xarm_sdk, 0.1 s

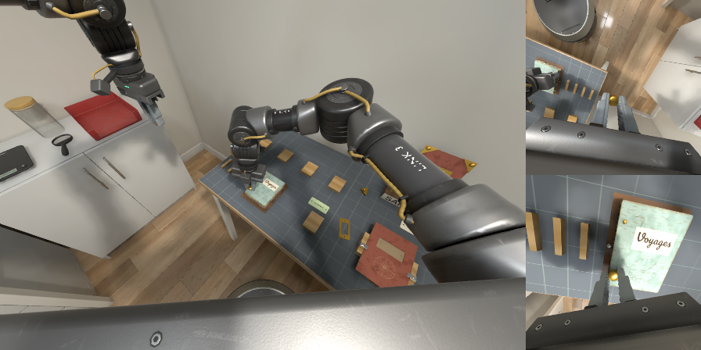R 515 22 40, 0 0 -100, -32 -95 0, 16. L 585 279 303, 0 0 -100, 53 85 0, 16. Base. Camera 126 -4 607, 62 -4 -79, -6 -100 0
right.set_servo_cartesian([514.8, 21.6, 39.9, -180.0, 0.2, -18.9])
right.set_gripper_position(124)
left.set_servo_cartesian([584.9, 279.1, 303.1, 179.8, 0.0, 148.3])
left.set_gripper_position(124)
base.move(0.0, 0.0, 0.0)

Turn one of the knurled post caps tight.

right.set_servo_cartesian([515.1, 21.7, 39.9, -180.0, 0.2, -50.4])
right.set_gripper_position(74)
left.set_servo_cartesian([584.6, 279.1, 303.3, 179.8, 0.0, 148.3])
left.set_gripper_position(72)
base.move(-0.1, 0.0, 0.0)
